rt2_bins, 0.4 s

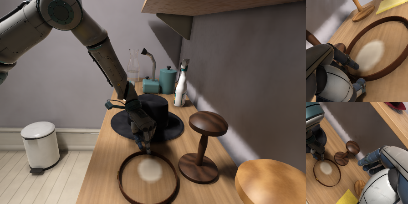R 352 101 1293, 0 0 -100, 76 65 0, 93, tips 15 -10 122, 21 103 119, 4 105 123, -13 105 119, -28 101 98. L 485 385 842, 11 -17 -98, -87 46 -18, 0, tips 20 -49 118, 21 -90 123, 5 -29 75, -8 -26 68, -19 -29 65. Camera 634 -116 1249, -21 89 -40, 96 27 8

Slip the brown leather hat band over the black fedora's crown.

0 128 128 128 128 128 128 0 128 128 128 128 128 128 128 128 128 128 128 128 128 128 128 128 128 122 128 128 128 255 128 128 128 128 128 128 128 128 128 128 128 128 128 128 128
